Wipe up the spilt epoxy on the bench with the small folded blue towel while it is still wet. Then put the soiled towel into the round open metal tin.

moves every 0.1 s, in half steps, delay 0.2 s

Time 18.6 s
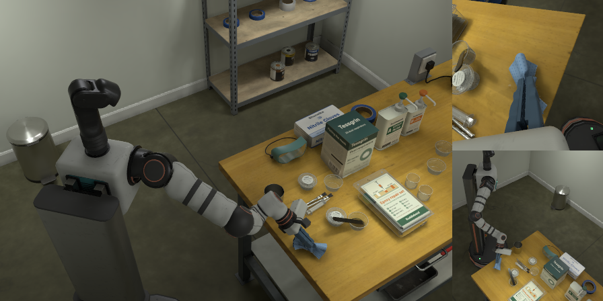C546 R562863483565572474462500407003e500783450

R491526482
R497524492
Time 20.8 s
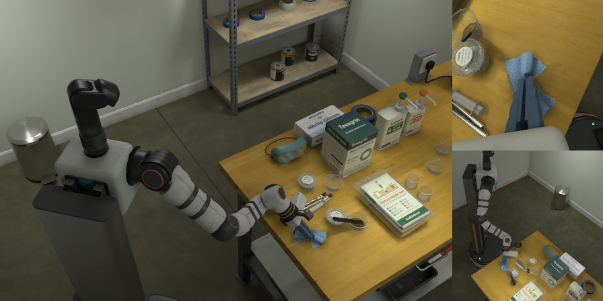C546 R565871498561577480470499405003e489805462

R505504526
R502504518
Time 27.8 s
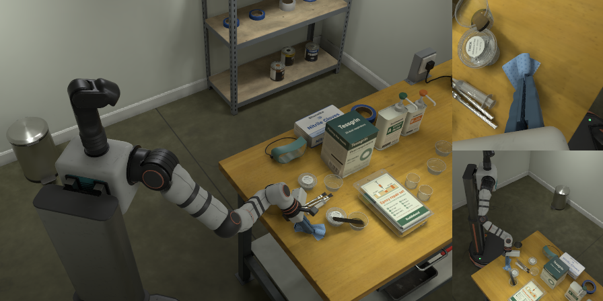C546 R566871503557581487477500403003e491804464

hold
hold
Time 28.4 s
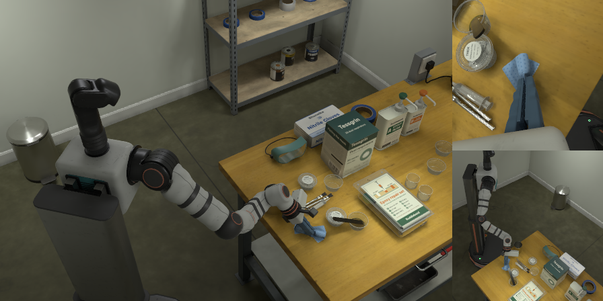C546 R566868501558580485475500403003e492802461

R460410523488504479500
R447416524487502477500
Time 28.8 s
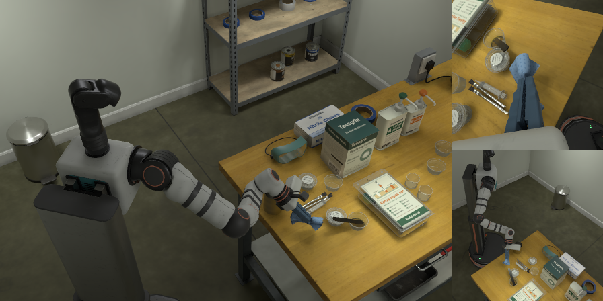C546 R560851504568571479473498404003e497792456

R429454539492486495500
R426472555496482508500
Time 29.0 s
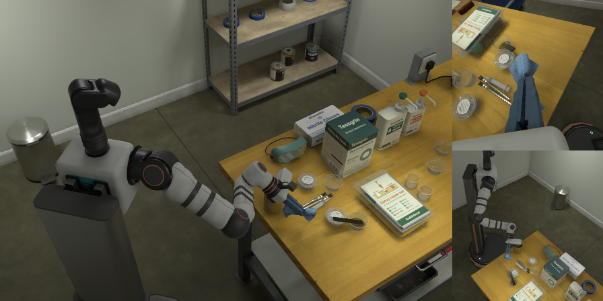C546 R553843507574564478475496403003e497792455

R426478565504482518500
R426482572512482521500
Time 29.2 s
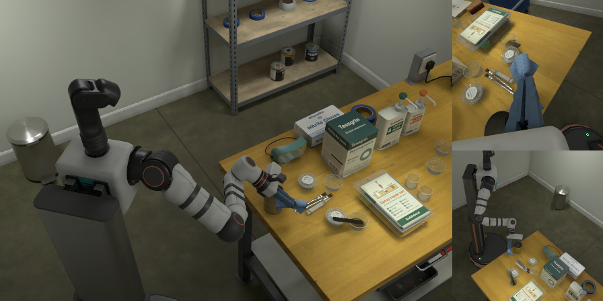C546 R545839511575563481481493402003e494797456

R431488568511482519500
R437494559507482519500
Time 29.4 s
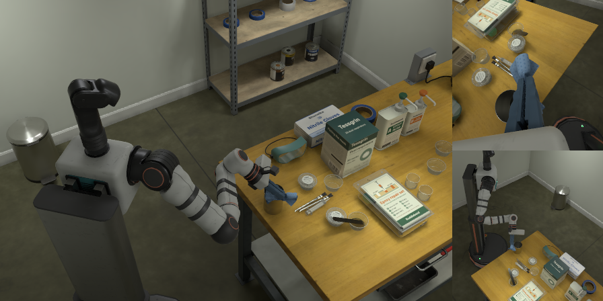C546 R537836519571569488488495401003e489804458

R447498547504486516500
R461500533504490511500
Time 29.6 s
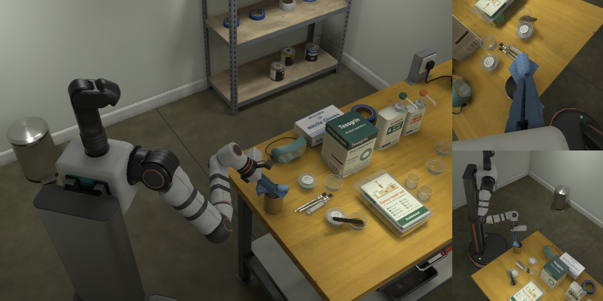C546 R530836525567574495495498400003e484810463

R479500518
hold
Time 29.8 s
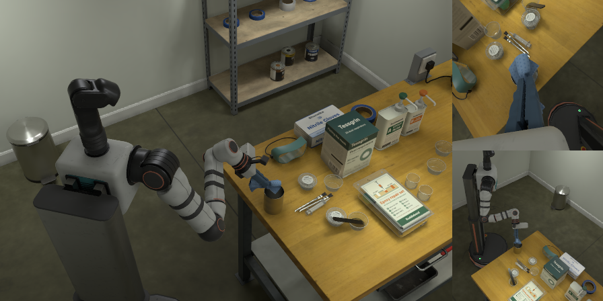C546 R525835530563578499500499400003e479815468

hold
hold
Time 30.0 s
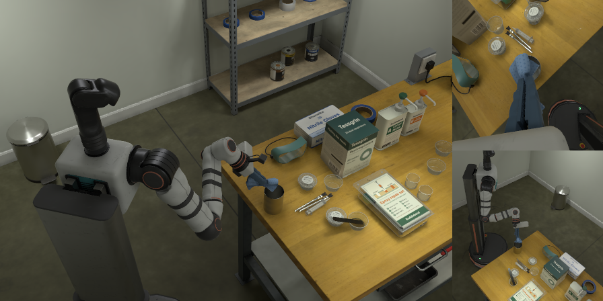C546 R523835531562579501502500400003e476816470

R496498501
hold
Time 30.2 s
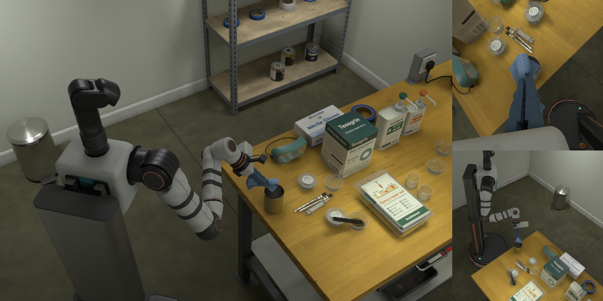C546 R523835531562579501502500400003e476816470

hold
hold
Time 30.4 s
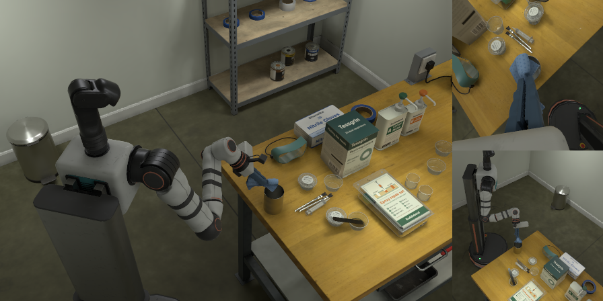C546 R523835531562579501502500400003e476817470

hold
hold
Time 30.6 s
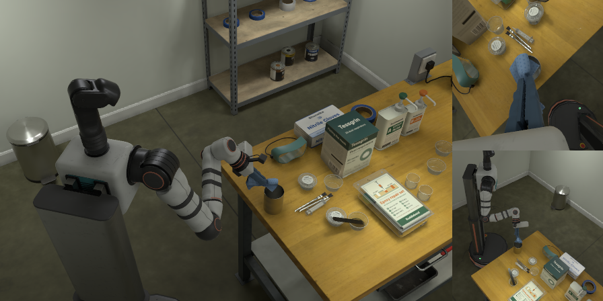C546 R523835531562579501502500400003e476817470

hold
hold
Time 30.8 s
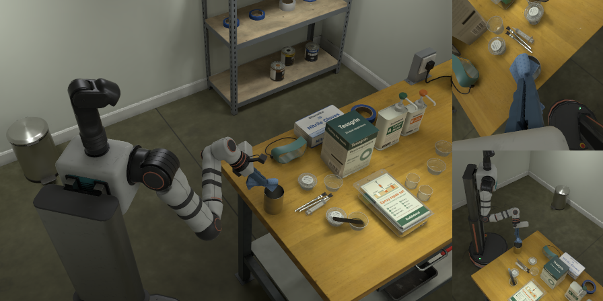C546 R523835531562579501502500400003e476817470

hold
R506516500500500511500
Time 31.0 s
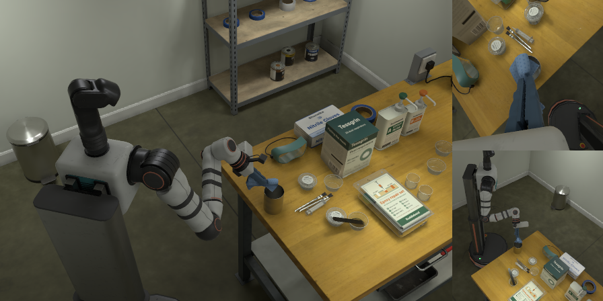C546 R523835531562579501502500400003e476817470

R513534500500500523500
R519544499498498530500
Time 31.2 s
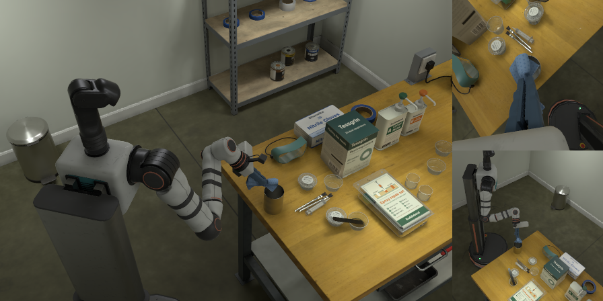C546 R523836532561579501502500400003e476817470

R521548499499498532500
R522550501502500529500
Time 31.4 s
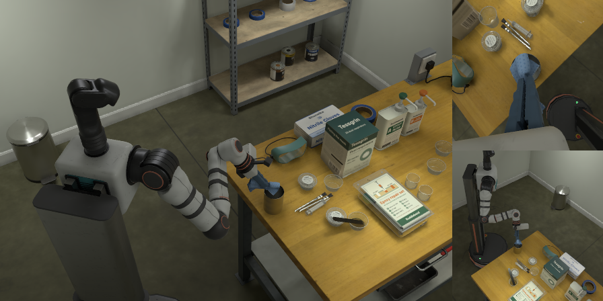C546 R526840531553585500502499400003e482812468

R522548503503500525500
R523550504501500521500
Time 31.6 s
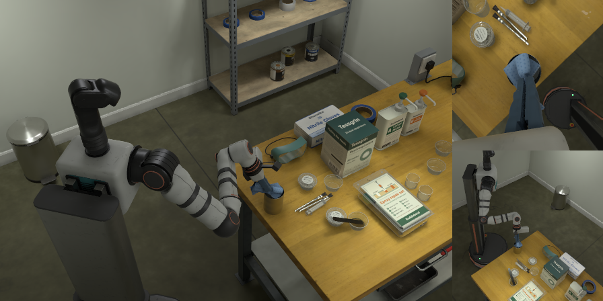C546 R529846531542591500502499400003e490806466

R523550504502500516500
R516548503500500513500
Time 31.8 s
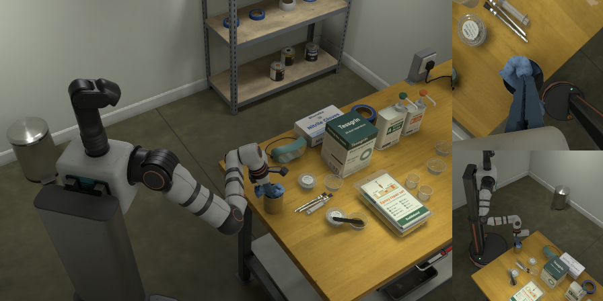C546 R531852531534594500502499400003e493803466

R510544503501498508500
R503536501501498504500
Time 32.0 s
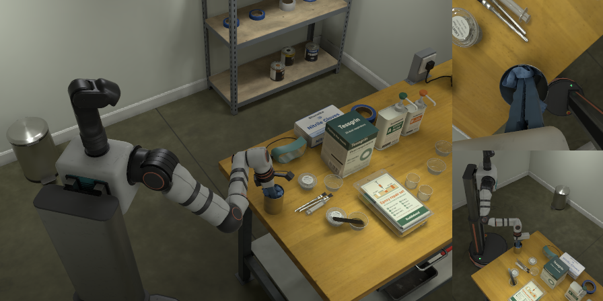C546 R534857531528596500501499400003e492804468

R500526500501500502500
R497512499
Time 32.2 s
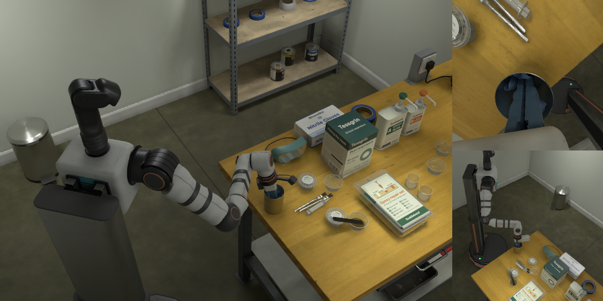C546 R535862531525597500502499400003e491806470

hold
R498500501
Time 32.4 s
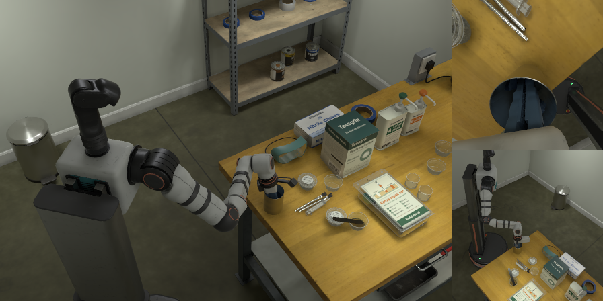C546 R535865531524597500502500400003e489807472

hold
hold
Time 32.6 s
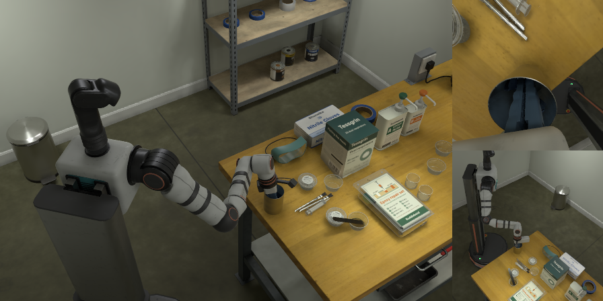C546 R535865531524597500502500400003e489807471

R499498496500500500510
R497498492
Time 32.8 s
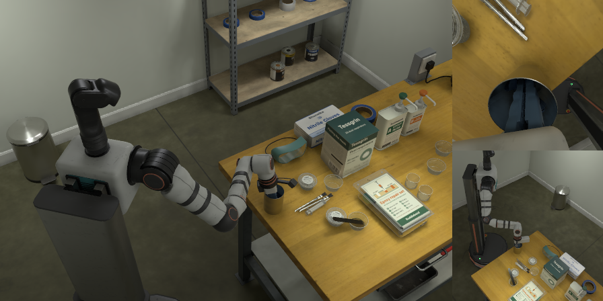C546 R535865531524597500502500400003e489808472

hold
R497496499
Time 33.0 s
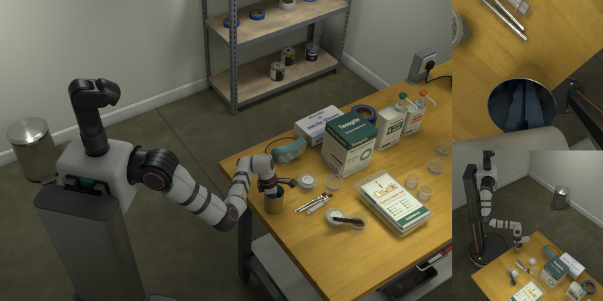C546 R535865531524597500502500400003e489807471

R496484499499500498500
R494468500501500496500
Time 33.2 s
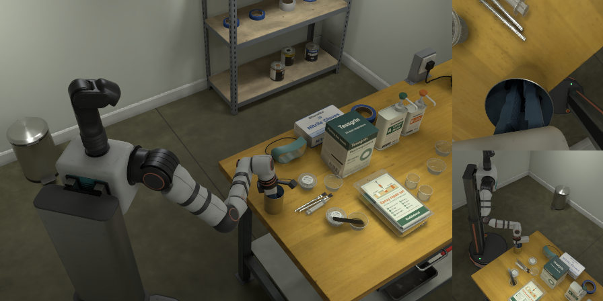C546 R535865530524597500502500400013e489807470

R491450499501500491500
R489436500501500485500
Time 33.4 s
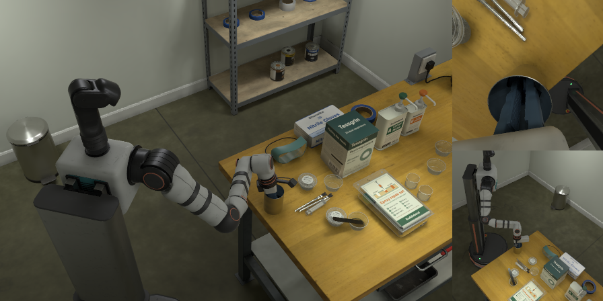C546 R535862530525597500502500400013e490806470

R488430502501500478500
R491432503499500473522
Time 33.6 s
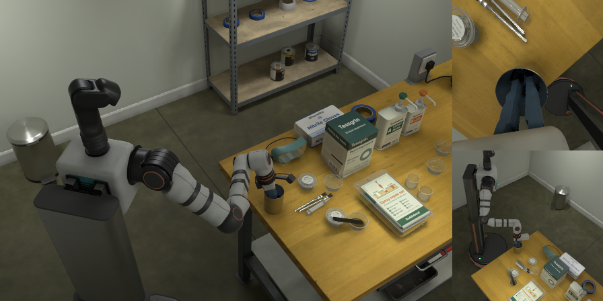C546 R534856530529596501502500400013e493803467

R494446507499500468500
R497458510500500466540
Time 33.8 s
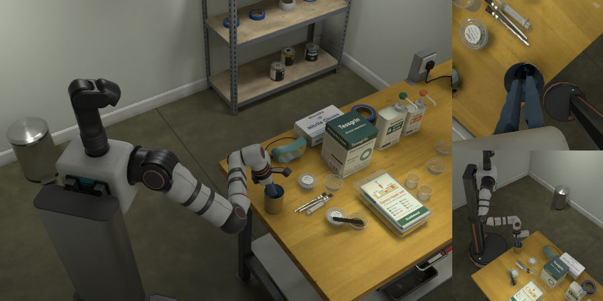C546 R533848531538593501502501400013e495799464

R499466515498500467538
R503472520498502467534
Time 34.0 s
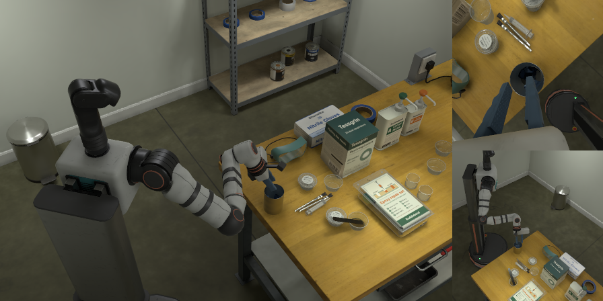C546 R533843531549587502503501400047e493802464

R506478534499502468500
R509484548499500468500
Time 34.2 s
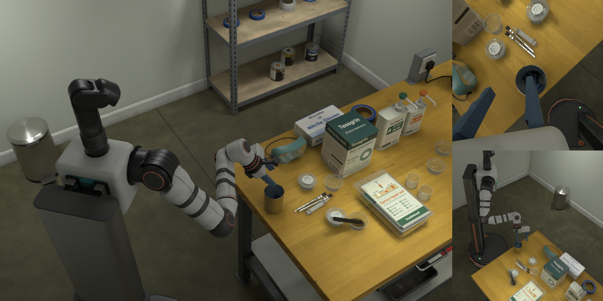C546 R533839533559581502502501400082e487809467

R510490556500500470500
R510494556499500473497
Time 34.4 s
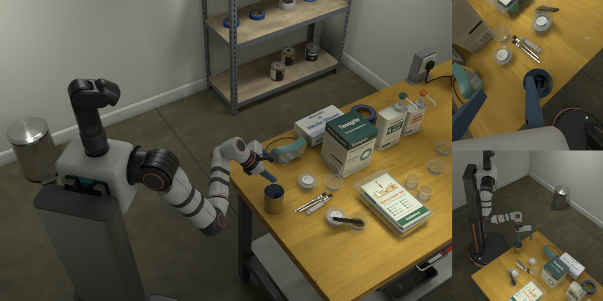C546 R534837537568573502502501400088e479815474

R508496546498498477500
R505498537500498483500
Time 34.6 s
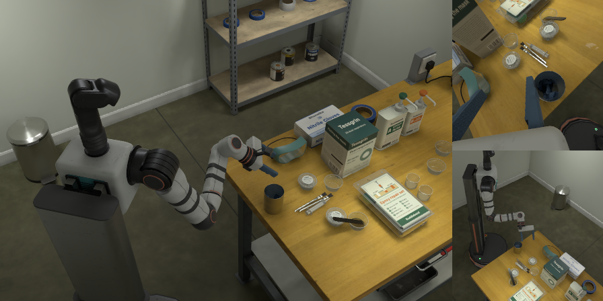C546 R535836543575566501501500400088e472819481

R501500521
R498498505501498496500
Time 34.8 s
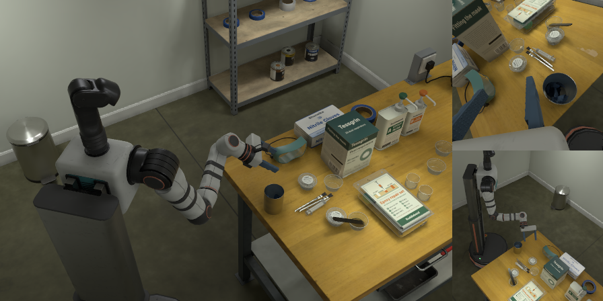C546 R536836548580560501501500400085e468820487

hold
R497500499
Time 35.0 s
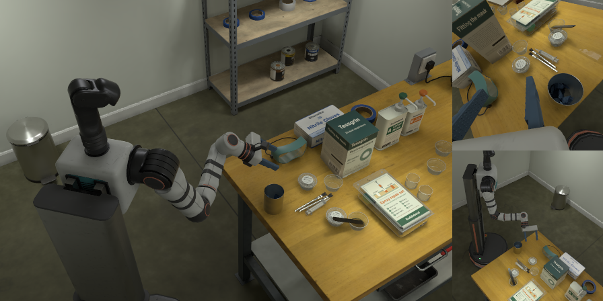C546 R537836550582558501502500400085e466820490

hold
hold
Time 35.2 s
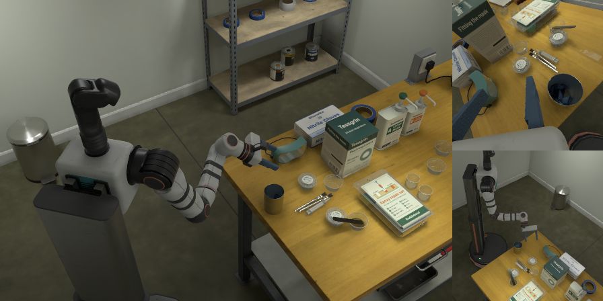C546 R536836550582557502502500400085e466820489

hold
hold
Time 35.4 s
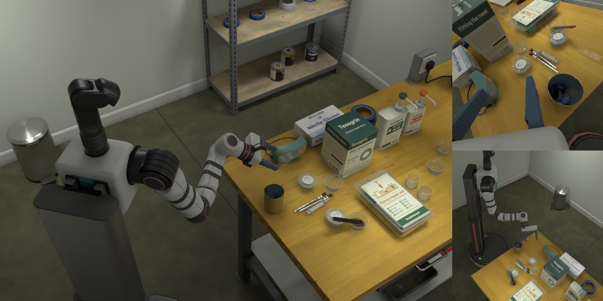C546 R537836550582557502502500400085e466820489

hold
hold
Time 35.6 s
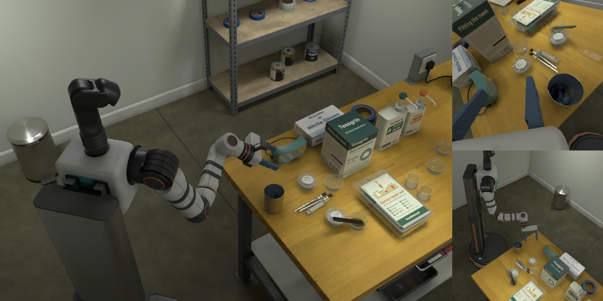C546 R537836550582557502502500400085e466820489

hold
hold
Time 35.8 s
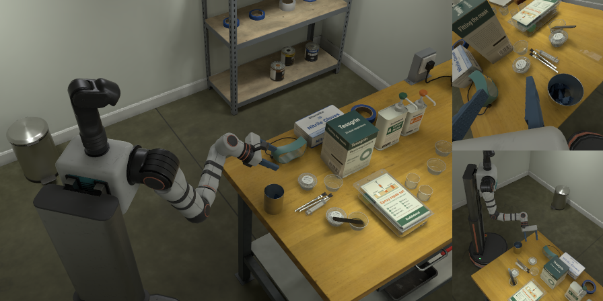C546 R537836550582557502502500400085e466820489

hold
hold
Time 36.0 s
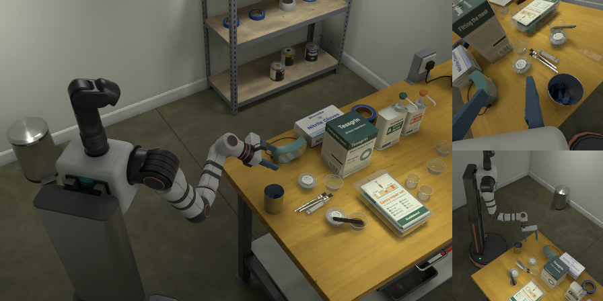C546 R537836550582557502502500400085e466820489

hold
hold
